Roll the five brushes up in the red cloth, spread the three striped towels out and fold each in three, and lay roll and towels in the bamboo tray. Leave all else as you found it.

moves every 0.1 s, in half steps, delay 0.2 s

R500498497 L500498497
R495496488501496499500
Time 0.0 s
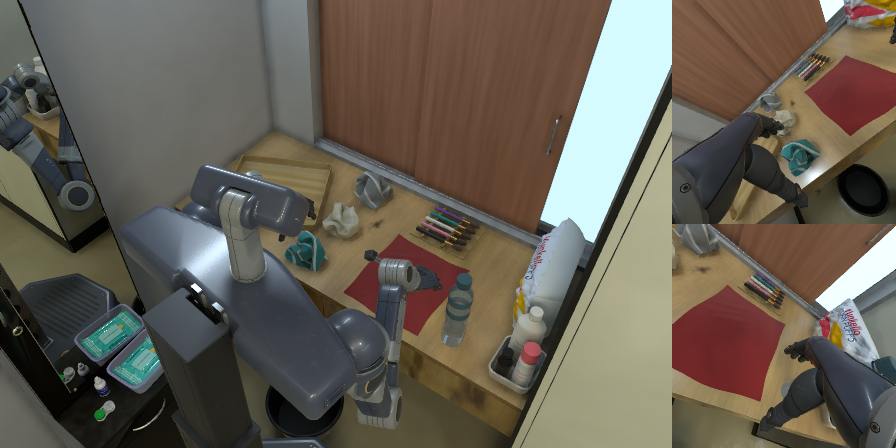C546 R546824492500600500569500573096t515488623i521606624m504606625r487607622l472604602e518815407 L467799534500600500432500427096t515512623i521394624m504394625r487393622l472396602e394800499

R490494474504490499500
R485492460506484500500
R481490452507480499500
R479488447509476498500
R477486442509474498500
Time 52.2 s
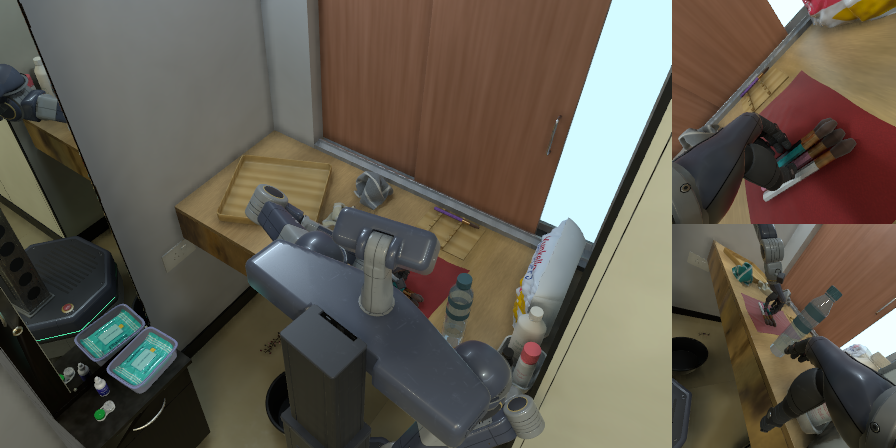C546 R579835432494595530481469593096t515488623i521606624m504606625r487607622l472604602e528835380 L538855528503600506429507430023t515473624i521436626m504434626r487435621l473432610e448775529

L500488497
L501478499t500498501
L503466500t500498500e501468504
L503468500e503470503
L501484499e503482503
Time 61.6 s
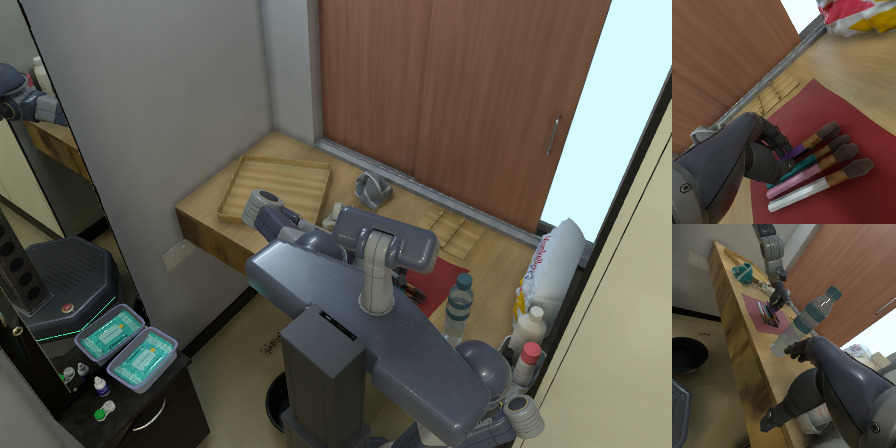C546 R579835432494595530481469593096t515488623i521606624m504606625r487607622l472604602e528834380 L539851530510599510434514426008t515465624i521443626m504443625r488445622l472446609e445778527

L500504500500504500500
L500508500501506501500
L499510499501508501500
L500510497500508500500
hold
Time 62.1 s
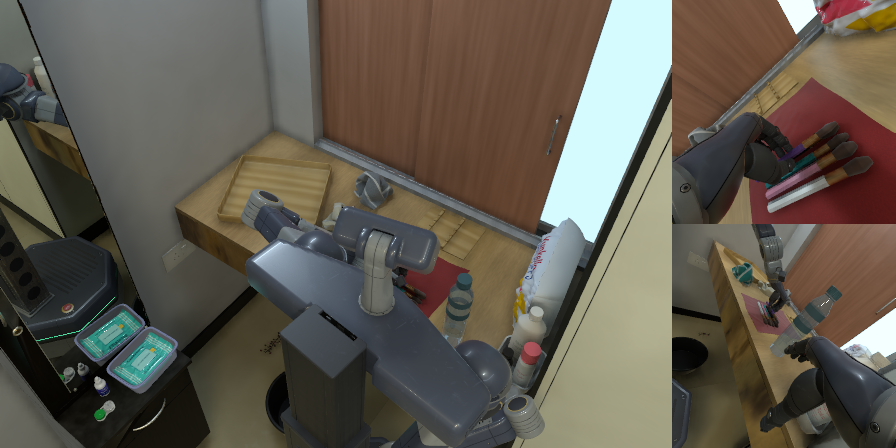C546 R579835432494595530481469593096t515488623i521606624m504606625r487607622l472604602e528834380 L539853530509599510432514428008t515465624i521443626m504443625r488445622l472446609e445778527

hold
hold
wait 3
L501498499
hold
hold
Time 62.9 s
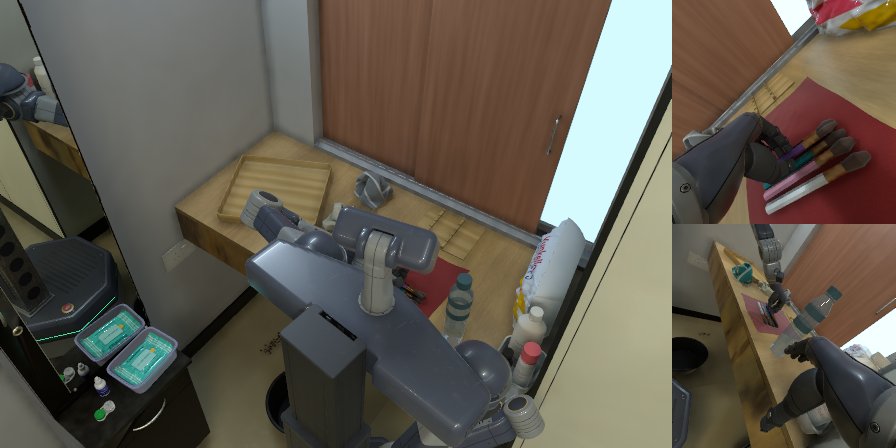C546 R579835432494595530481469593096t515488623i521606624m504606625r487607622l472604602e528834380 L540854530510599509430513430008t515465624i521443626m504443625r488445622l472446609e445778527

hold
Lt500495499i500503499m500502499
Lt500499500i500501500m500501500r500501500
Lt500501500i500498500m500498500r500498500l500498500
Lt500502500i500497500m500497500r500496500l500497500
Lt500503500i500496500m500495500r500495500l500495500
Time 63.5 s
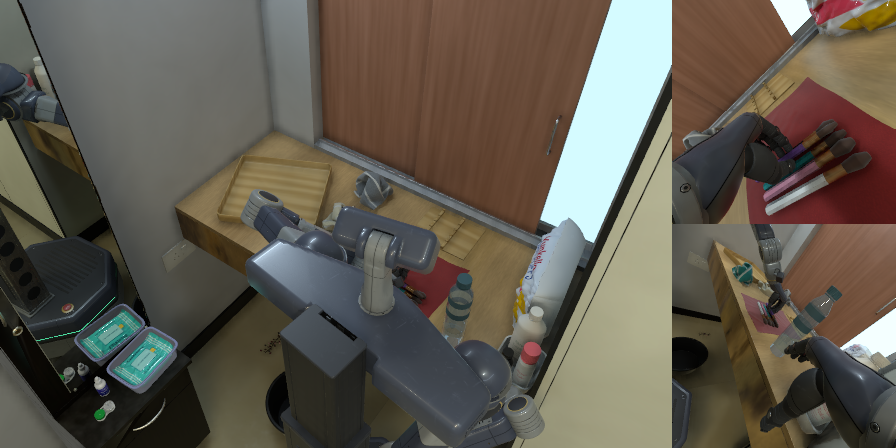C546 R579835432494595530481469593096t515488623i521606624m504606625r487607622l472604602e528834380 L540854530510599509430514430010t515467625i521442626m504442626r488445622l472446609e445778527

Lt500505500i500494500m500494500r500492500l500493500
Lt500503500l500493500
Li500498500l500492500
hold
hold
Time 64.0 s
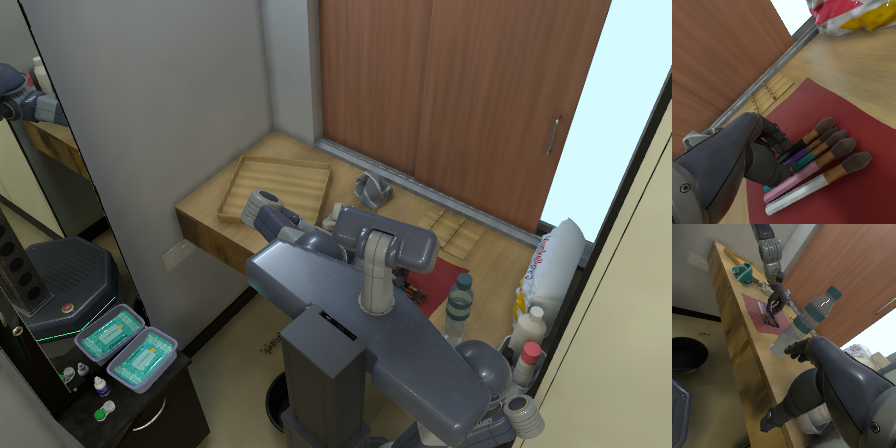C546 R579835432494595530481469593096t515488623i521606624m504606625r487607622l472604602e528834380 L540854530510599509430514430020t515471625i521435626m504436625r488436622l472438609e445778527

Lt500505500i500495500m500495500r500495500l500494500
L500496497
L499494496t500506500i500494500m500494500r500494500l500493500
L499494493499498501500t500512500i500488500m500488500r500489500l501490500
L499496493498498504500t500519500i500481500m500481500r500481500l500481500
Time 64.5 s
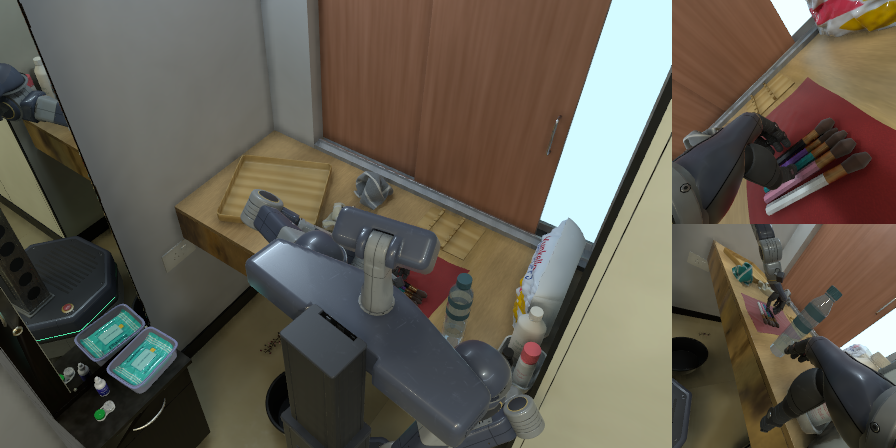C546 R579835432494595530481469593096t515488623i521606624m504606625r487607622l472604602e528834380 L540853530510599509430513430030t515476625i521431626m504430625r488430622l472428609e445778527

L500496494498498504500t500525500i500476500m500481501r500481501l500478497e515488511
L500496494497498503500t500520499i500481499m500481499r500481499l500483496
L500496492497498503500t500512499m500488499r500488499l500491496
L500496492497496503500m500493499l500495498
L499496493496496504500r500497500
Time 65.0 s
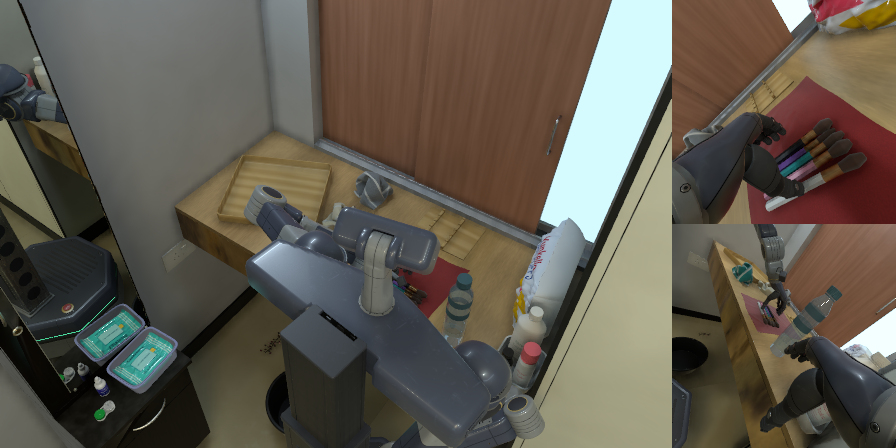C546 R579835432494595530481469593096t515488623i521606624m504606625r487607622l472604602e528835380 L540853529507600507431510429082t515502625i521404626m504406626r488406622l472405607e447776529

L499496493
L500496492497498503500
L500496492497498503500
L499496493497498503500
L499496493497498503500
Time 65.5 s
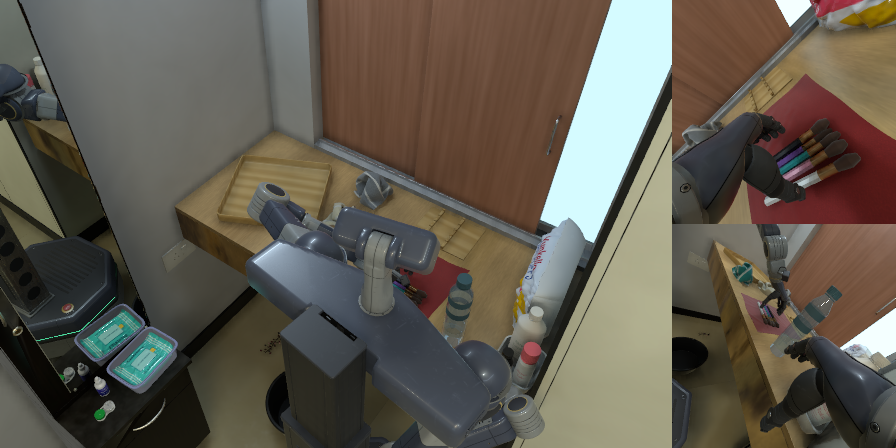C546 R579835432494595530481469593096t515488623i521606624m504606625r487607622l472604602e528834380 L539852527503600504433505426088t515505624i521402625m504402625r488401622l472401605e450774530

L500496492497498503500
L500496492496498504500
L499496493496496504500
hold
hold
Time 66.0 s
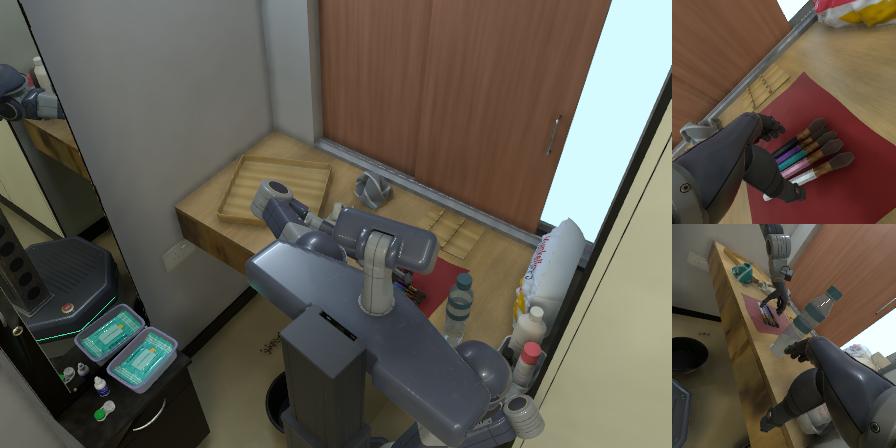C546 R579835432494595530481469593096t515488623i521606624m504606625r487607622l472604602e528834380 L539851525500600500434500425088t515505624i521402625m504402625r488401622l472401605e452773531

L500498497
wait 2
L500508497
L499516499
L499518499
L500516497
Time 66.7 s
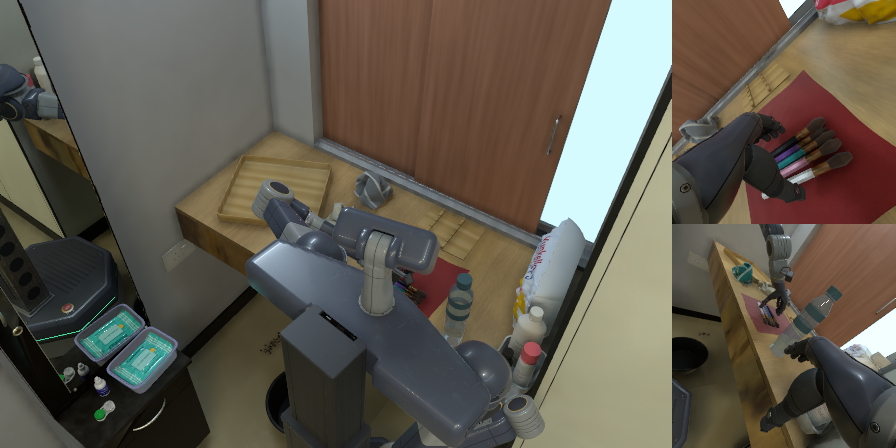C546 R579835432494595530481469593096t515488623i521606624m504606625r487607622l472604602e528834380 L539853525500600500435500424088t515505624i521402625m504402625r488401622l472401605e452774531

L500516497501498501500e507508505
L500516500t500498500i500501500r500503500l500502501
L500510500t500493501i500504501m500502500
Lt500496500i500504500m500504500r500503500l500502501
Lt500496500i500502500m500502500r500503500l500503501
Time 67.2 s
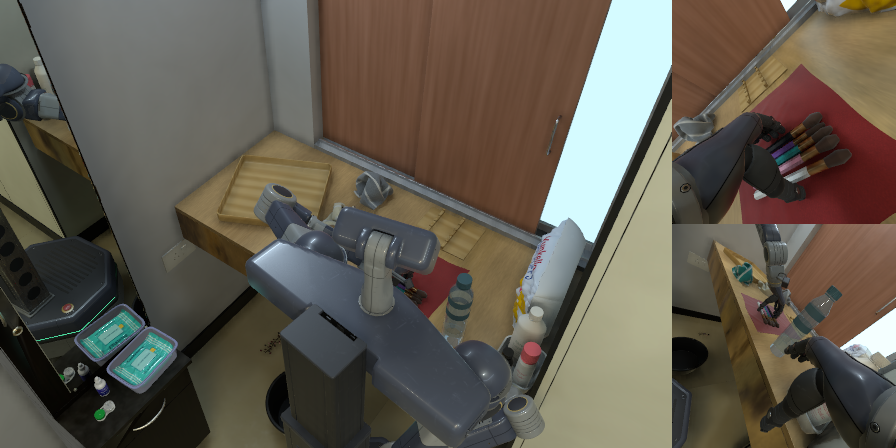C546 R579835432494595530481469593096t515488623i521606624m504606625r487607622l472604602e528834380 L539857525499600500435500424086t515504624i521403625m504402625r488402622l472402606e454777532

L501498499500498500500t500492500i500504500m500503500r500505500l500504502
Lt500499500i499500500m500501500r500504500
Lt500494500i500504500m500503500r500504500l500503501
L500498500t500490500i500506500m500505500
L500498500501498499500r500504500l500503501
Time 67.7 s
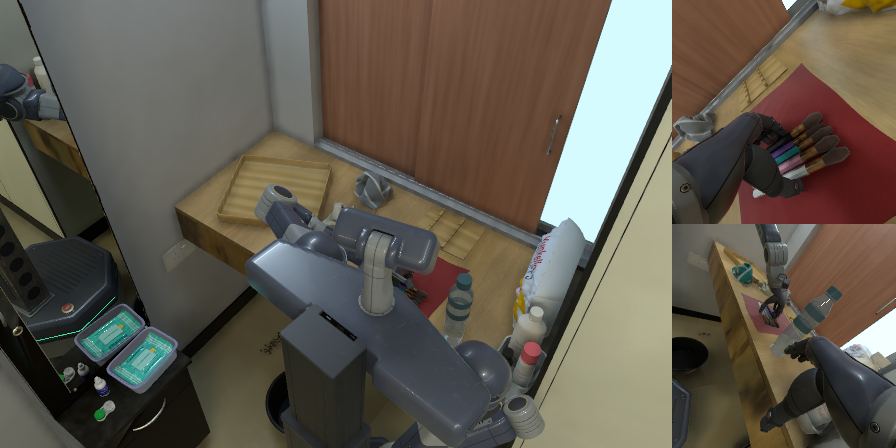C546 R579835432494595530481469593096t515488623i521606624m504606625r487607622l472604602e528834380 L540857525499600500436500423074t515496624i521408626m504406625r488409622l472407608e454778532

Lt501486500i500508500m500505500r500504500l500503501
L500500500t501490500i499506500m500503500
Lt501487499i500509500m500507500r500503500l500504501
L501500499t499504500i500499500m500504500r500504500l500504500
L501500499500498500500t500502500i500501500m500500501r500505500l500505500
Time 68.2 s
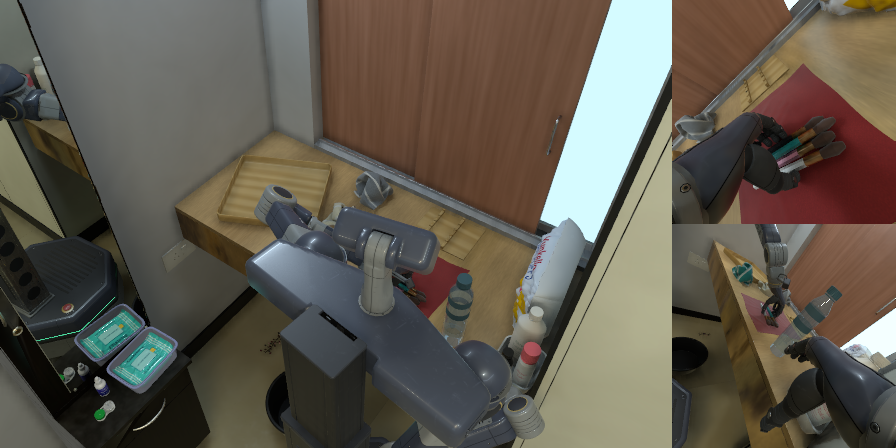C546 R579835432494595530481469593096t515488623i521606624m504606625r487607622l472604602e528834380 L540857526500600500437500423055t516484625i521415625m504413625r488413622l472412609e454778532

Lt500500499m500501500
Lt500492499i500504500m500502500r500501500l500502500
Lt501488499i500506500m500503499r500501500
L500498500500498500500t501484498i500508499m500504499r500502500l500501500
Lt501488499i500506500m500503500
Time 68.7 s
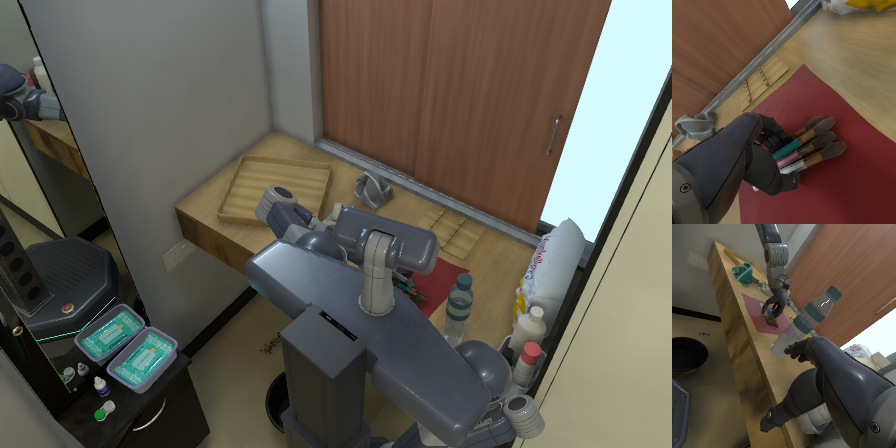C546 R579835432494595530481469593096t515488623i521606624m504606625r487607622l472604602e528834380 L540857526500600500437500422055t515485624i521416626m504415625r488417622l472417609e454778532

L500500500t501486498i500508500m500504500r500503500
Lt500489499i500506500m500503500
L501500499500498500500t500491498i500506499m500504499r500502500l500503500
Lt500492498i500506499r500502500
Lt501489498i500509499m500506500r500502500l500505500
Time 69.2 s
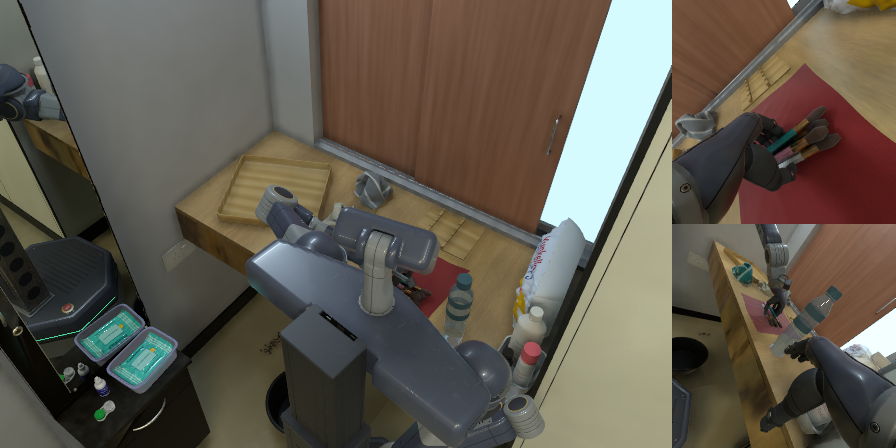C546 R579835432494595530481469593096t515488623i521606624m504606625r487607622l472604602e528834380 L540857526500600500438500421039t516474623i521421625m504419625r488419622l472418609e454778532

Lt501489498r500502500l500504500
Li499509499m500505500r500502500l500504500
Lt500509501i500503500m500504500r500504500l501500500
Lt500510501m500505500l500499500
Lt500511501
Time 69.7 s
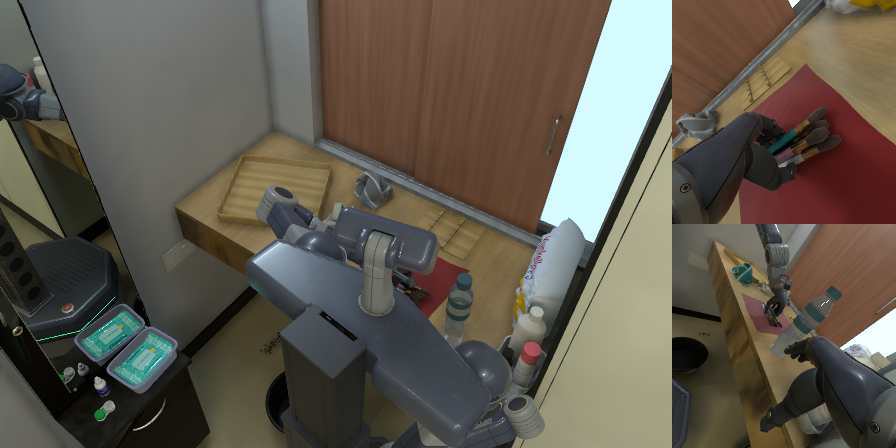C546 R579835432494595530481469593096t515488623i521606624m504606625r487607622l472604602e528834380 L540857526500600500439500421035t515474624i521424625m504423625r488422622l472424609e455779532

hold
Lt500501500m500500501
Lt500498500m500499500
Lt500497500
hold
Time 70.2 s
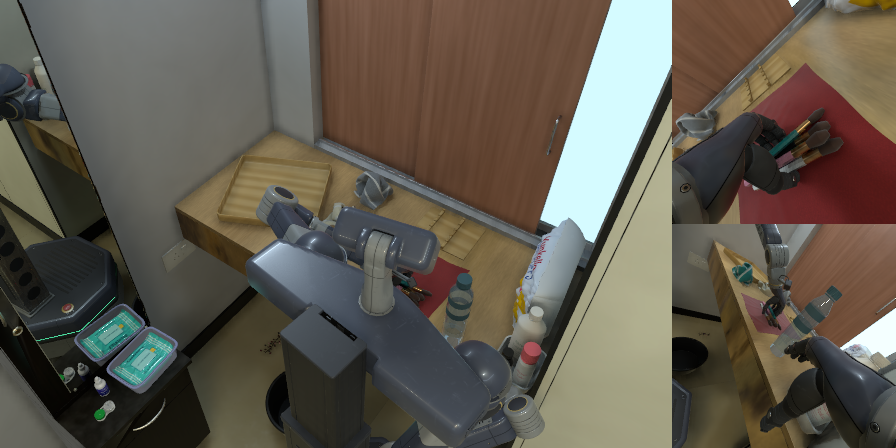C546 R579835432494595530481469593096t515488623i521606624m504606625r487607622l472604602e528834380 L540857526500600500439500421042t515483625i521426625m504426626r488425622l472423609e455779532

hold
hold
Lt500501500i500498500m500498500r500498500l500498500
Lt499502499i500497500
L500498500t500502500m500498500
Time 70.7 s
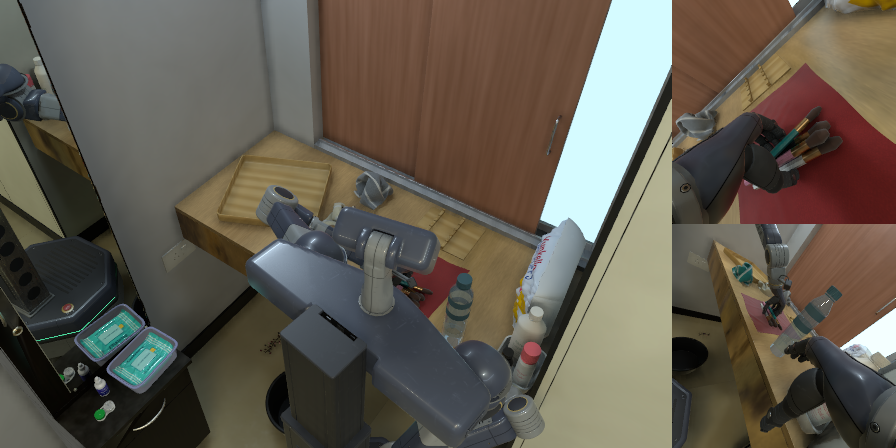C546 R579835432494595530481469593096t515488623i521606624m504606625r487607622l472604602e528834380 L540857526500600500439500421041t515482625i521426625m504425625r488425622l472423609e455779532

hold
Lt500501500i500498500m500498500r500498500l500498500
Lt500501500
L501500499t500501500
Lt500502500i500498500m500498500r500498500l500498500
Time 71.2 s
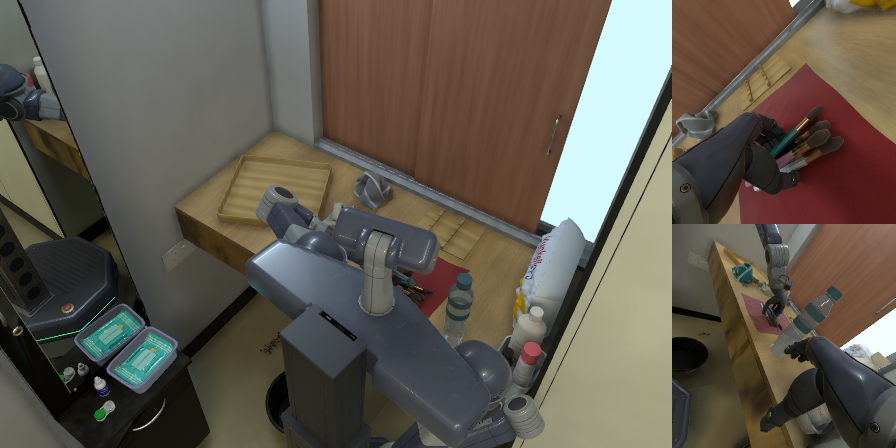C546 R579835432494595530481469593096t515488623i521606624m504606625r487607622l472604602e528834380 L540857526500600500439500421047t515484624i521422625m504422625r488422622l472420609e455779532

Lt500502500m500498500r500498500
hold
Li500499500m500499500r500499500l501499500
Lt500502500i500498500m500498500r500498500l501498500
L500498500
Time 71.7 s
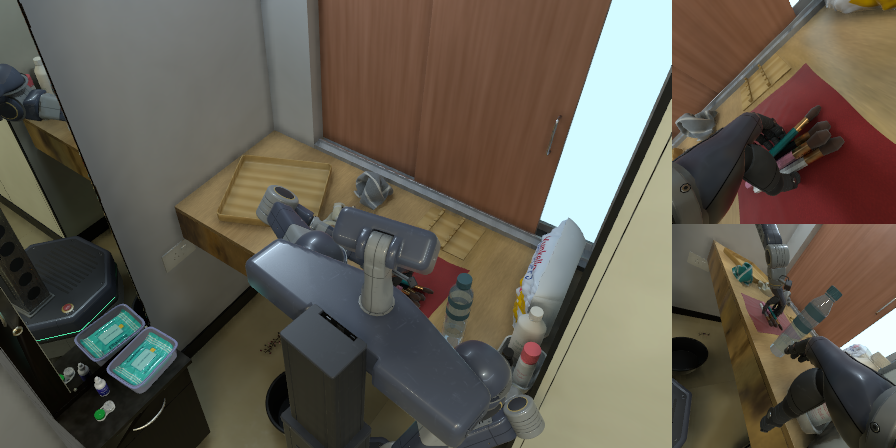C546 R579835432494595530481469593096t515488623i521606624m504606625r487607622l472604602e528834380 L541857526500600500439500421051t515486624i521420625m504420625r488420622l472418609e455779532

Ll500499500
Lt500501500i500499500m500499500r500499500l500499500
Lt500502500i500498500m500498500r500498500l500498500
L501498499
hold
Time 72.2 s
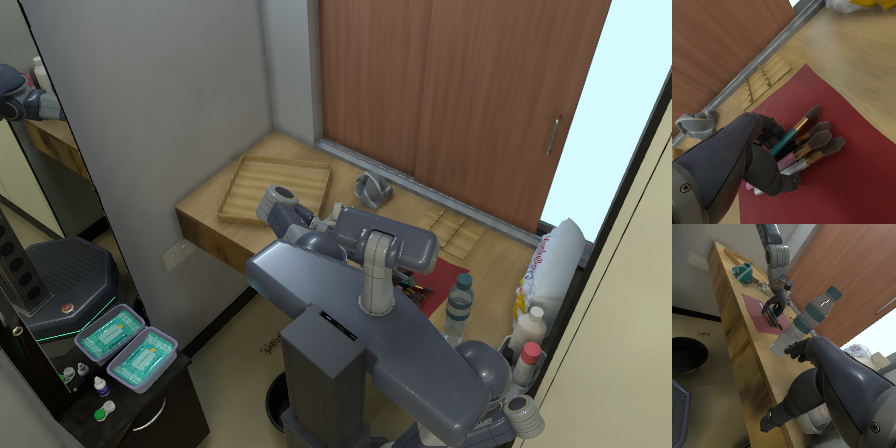C546 R579835432494595530481469593096t515488623i521606624m504606625r487607622l472604602e528834380 L541857527500600500439500421055t515488624i521418625m504418625r488418622l473416609e455779532

Lt500501500i500499500m500499500r500499500l500499500
L500494497t500501500
L500486497t500501500i500499500m500499500r500499500l500499500
L500480500t500501500m500499500r500499500
L500480500t500502500i500499500m500499500r500499500l500499500
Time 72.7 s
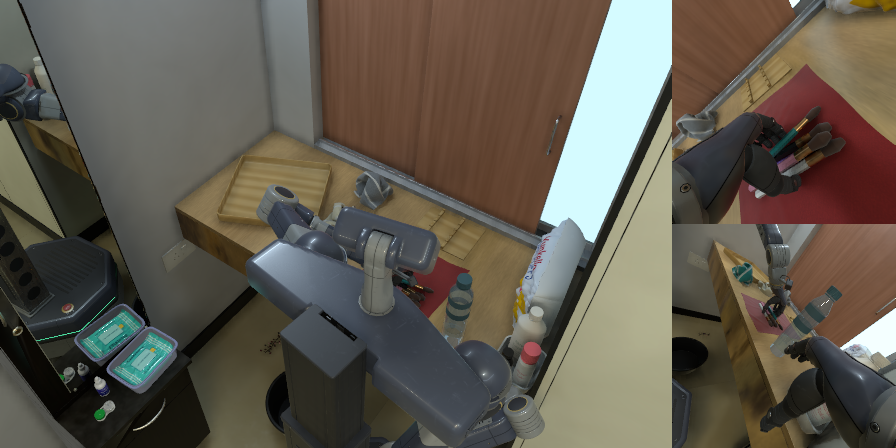C546 R579835432494595530481469593096t515488623i521606624m504606625r487607622l472604602e528834380 L541856527500600500439500421059t515490624i521416625m504416625r488416622l472413609e455779532

L501480499i500498500m500498500r500498500l500499500
L501480499
L500480497t500502500r500498500l500499500
L500480500i499499500m500499500e503478503
L500480500i499498500m500498500r500499500l500499500
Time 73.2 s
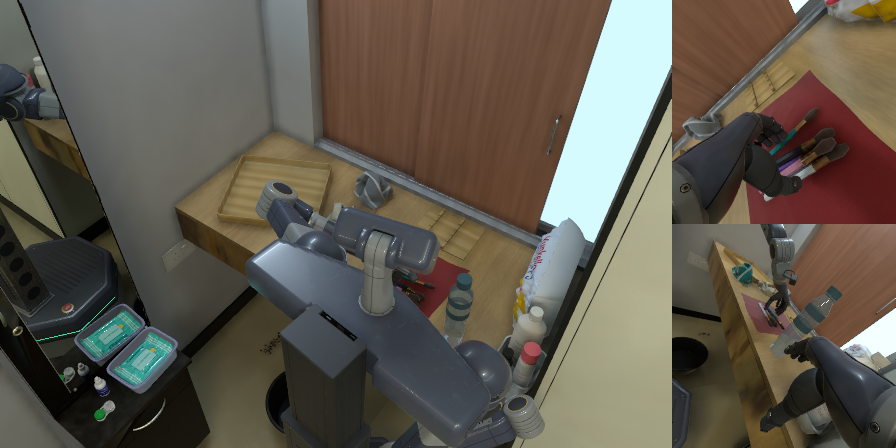C546 R579835432494595530481469593096t515488623i521606624m504606625r487607622l472604602e528834380 L541851527500600500439500421063t515492624i522414625m504414625r487414622l472411609e454774532

L501480499r500499500
L500486497i500499500m500499500
hold
hold
hold
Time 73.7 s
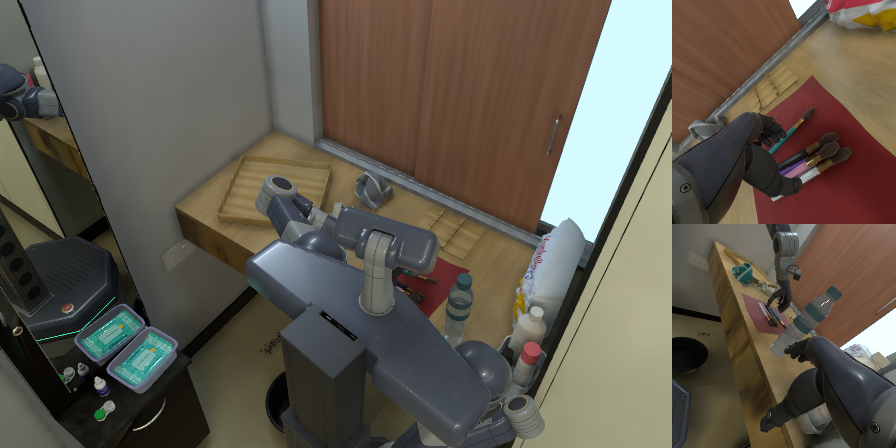C546 R579835432494595530481469593096t515488623i521606624m504606625r487607622l472604602e528834380 L541847527500600500439500421066t515493624i521413625m504412625r487412622l472410609e455771533

hold
hold
L500500500
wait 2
L504500507500496500500t500499500i500502500m500502500r500502500
L510502518501490499500t500490500i500511500m500510500r500510500l500509500
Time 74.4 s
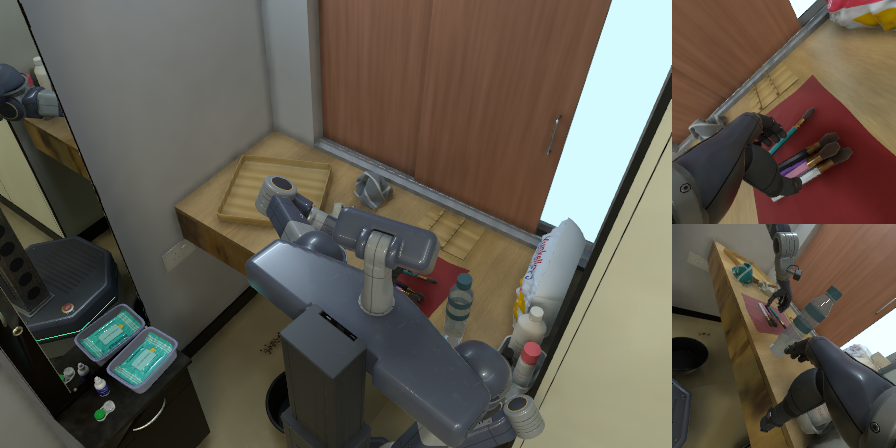C546 R579835432494595530481469593096t515488623i521606624m504606625r487607622l472604602e528834380 L541847528500600500439500421066t515493624i521413625m504412625r487412622l472410609e455771533

L512502522501488499500t500488500i500513500m500512500r500512500l500511500
L513502523503490500500t500489500i500512500m500512500r500512500l500510499
L514502522503490500500t500490500i500510500m500511500r500511500l500510499
L513502520501490499500t500492500i500505500m500505500r500505500l500505500
L512502522503488497500t500497500i500504500m500505500r500504500l500505500
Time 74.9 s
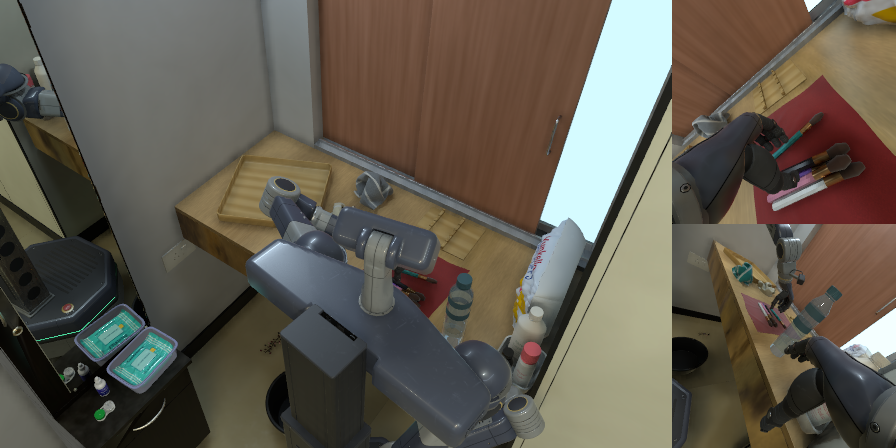C546 R579835432494595530481469593096t515488623i521606624m504606625r487607622l472604602e528834380 L544848533500600501446501416041t515482625i521426625m504425625r487425622l472422609e459774534

L512504522503488497500t500501500i501500500m500501500e518506505
L512506519501490499500t501496499i500503500m500503500
L509508516503490500500t500498500i500501500m500501500
L507512510t500496499i500502500
L503516506t499500500i500499500
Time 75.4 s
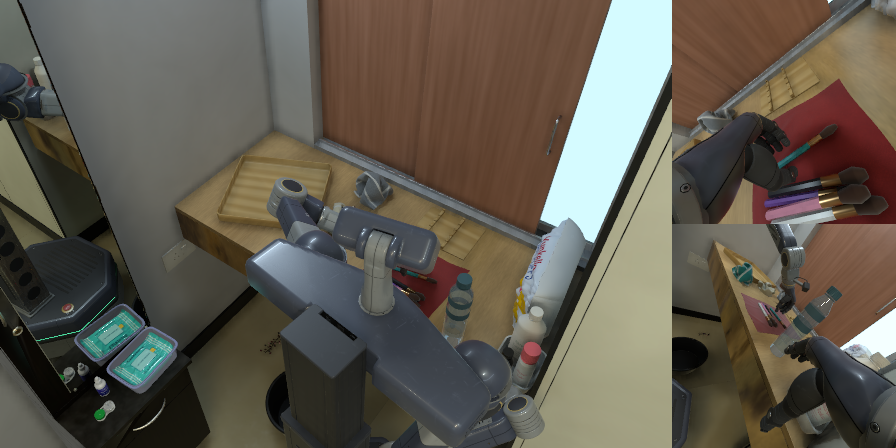C546 R579835432494595530481469593096t515488623i521606624m504606625r487607622l472604602e528834380 L547849539501600503454503411031t515477624i521431625m504431625r487431622l472429609e462775535

L501520501
L501520499t500501500i500499500
L500518497
L500514497
L499512499
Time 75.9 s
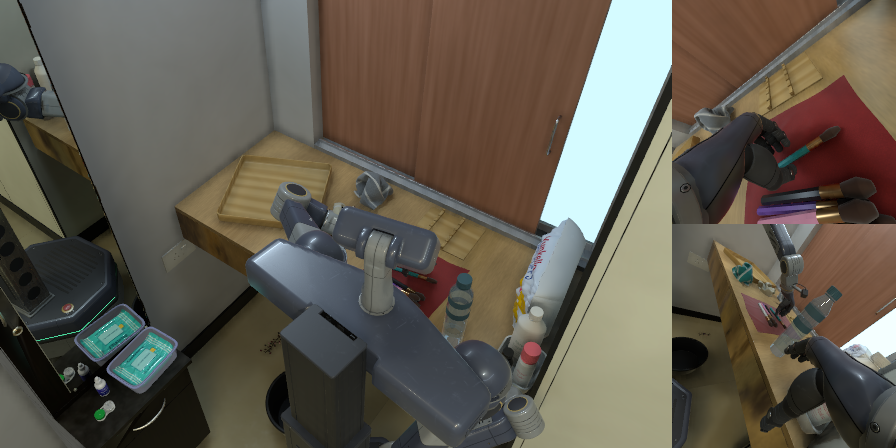C546 R579835432494595530481469593096t515488623i521606624m504606625r487607622l472604602e528834380 L548855541501600503456503410028t515474624i521431625m504432625r487431622l472429609e464780535

L499510499
L499506499
hold
hold
hold
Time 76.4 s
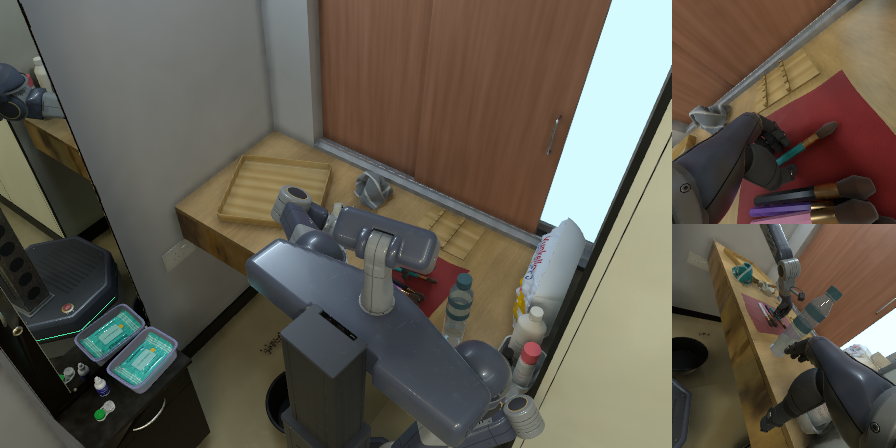C546 R579835432494595530481469593096t515488623i521606624m504606625r487607622l472604602e528834380 L548858541501600504456504410028t515475624i521431625m504432625r487431622l472429609e464782535

Lt500496500i500505500m500505500r500505500l500505500
hold
Li500505500m500505500r500505500l500505500
Lt500497500i500505500m500504500r500505500l500505500
Lt500497500
hold
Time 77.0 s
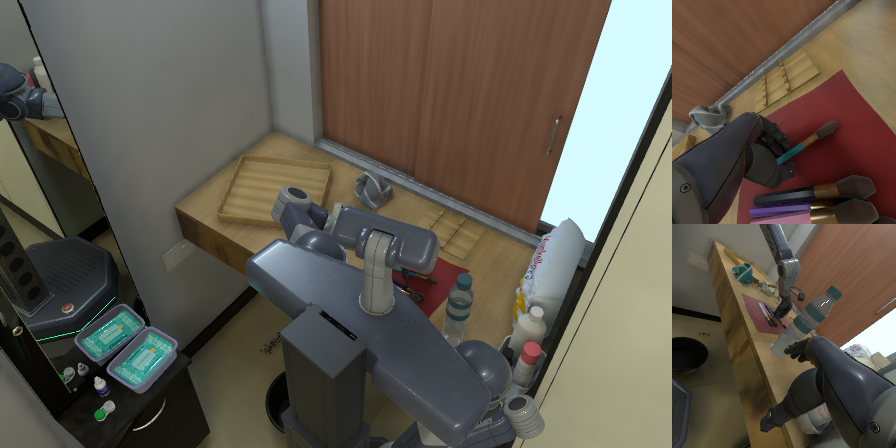C546 R579835432494595530481469593096t515488623i521606624m504606625r487607622l472604602e528834380 L548858541501600504456504410018t515471624i521437625m504438625r487437622l472435609e464782534

Lt500501500
Lt500497499i500503499m500502499
Lt500498500i500503500m500504500r500504500l500503500
Lt500497500i500504500m500505500r500505500l500505500
Lt500498501i500504501r500505500
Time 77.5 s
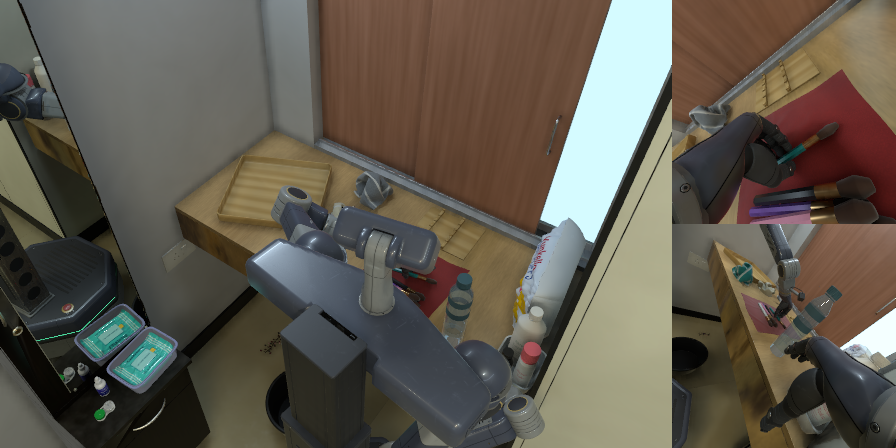C546 R579835432494595530481469593096t515488623i521606624m504606625r487607622l472604602e528834380 L548858541501600504456504410011t515467624i521441625m504441625r487440622l472438609e464782534

Lt500500501i500501500m500500499r500505500l501506500
L500500497t500495499i500501499m500500499
Lt501490497i500503498m500501499
Lt501488496i500504498m500502499r500502499
Lt501490496m500503499r500503499
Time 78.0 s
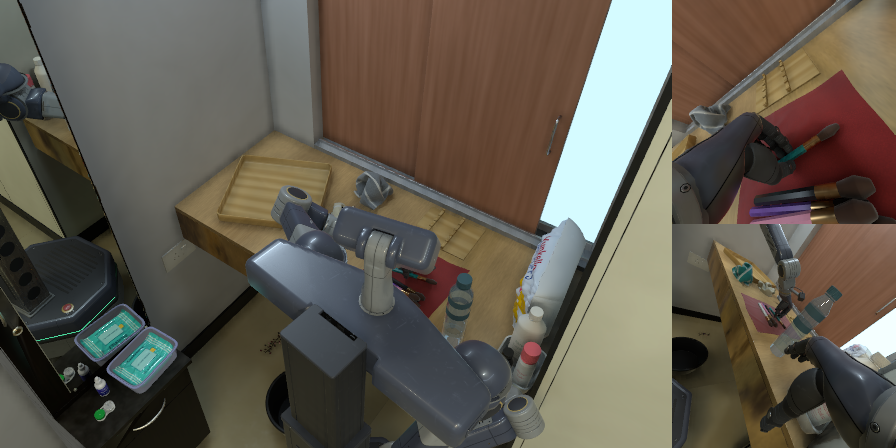C546 R579835432494595530481469593096t515488623i521606624m504606625r487607622l472604602e528834380 L548857541501600504456504410009t515467624i521443625m504443625r487446622l473445609e464782535

Lt501490497i499507498m500504499l500501500
Lr501503499
Ll500501500
Li500506498
hold
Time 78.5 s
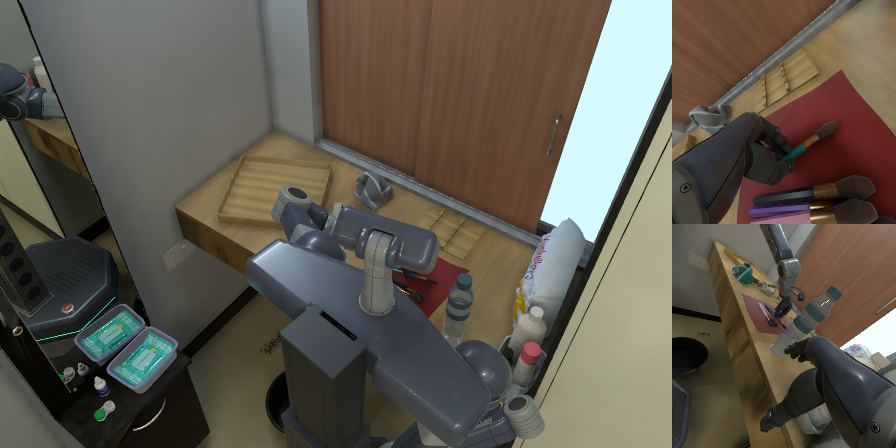C546 R579835432494595530481469593096t515488623i521606624m504606625r487607622l472604602e528834380 L548858541501600504456504410007t516466624i521443625m504444625r488447622l473447609e464782535

hold
L499492499
L497482497e500484503
L496476493
L494474487
L487478482
L481482476
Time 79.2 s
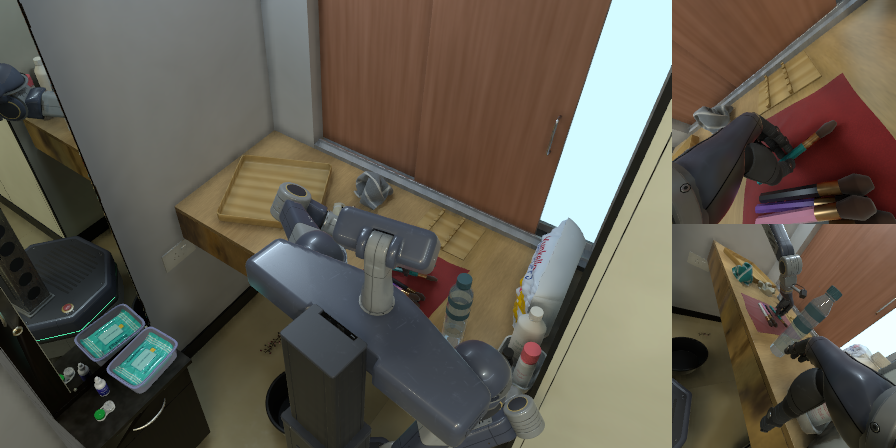C546 R579835432494595530481469593096t515488623i521606624m504606625r487607622l472604602e528834380 L547853540501600503456504410007t516466624i521443625m504444625r488448622l473447609e463779535

L480488475496508501500
L480494475491518502500e472474493
L481498476491522502500t499489497r500501500e476472492
L486500478493522504500e479472495
L486500478491522505500
